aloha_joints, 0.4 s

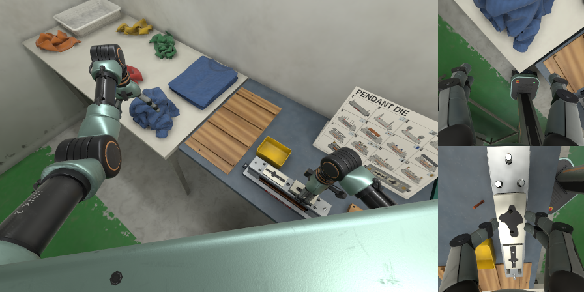R joints -28 41 123 36 -89 -113, 284 -350 115, -1 1 -100, -69 72 1, 40, tips 0 -28 145, 12 29 146, -12 28 146. L joints 51 0 48 0 -99 90, 657 237 219, 0 0 -100, 0 -100 0, 126, tips 0 75 145, 12 -74 147, -12 -74 147. Torso joints 863. Base. Camera 120 -11 807, 50 -7 -87, -14 -99 0
[0.894, 0.000, 0.835, -0.001, -1.729, 1.571, 1.00, 0.000, 0.075, 0.145, 0.012, -0.074, 0.147, -0.012, -0.074, 0.147, -0.487, 0.711, 2.148, 0.625, -1.546, -1.972, 0.32, 0.000, -0.028, 0.145, 0.012, 0.029, 0.146, -0.012, 0.028, 0.146, 0.863, 0.000, 0.000, 0.000]

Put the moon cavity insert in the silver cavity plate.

[0.891, 0.001, 0.840, 0.000, -1.731, 1.571, 1.00, 0.000, 0.075, 0.145, 0.012, -0.074, 0.147, -0.012, -0.074, 0.147, -0.475, 0.689, 2.137, 0.616, -1.563, -1.989, 0.20, 0.000, -0.004, 0.135, 0.012, 0.008, 0.140, -0.012, 0.008, 0.140, 0.863, 0.000, 0.000, 0.000]
